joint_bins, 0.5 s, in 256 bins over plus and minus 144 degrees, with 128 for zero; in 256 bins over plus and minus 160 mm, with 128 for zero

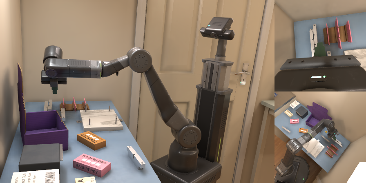R joints 33 43 46 -33 89 88, 486 -492 110, -28 -47 -83, -86 51 0, 0. Torso joints 220. Base. Camera 1125 685 487, -69 -67 -26, -71 70 7

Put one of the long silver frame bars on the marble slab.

126 131 125 133 129 128 74 128 128 128 128
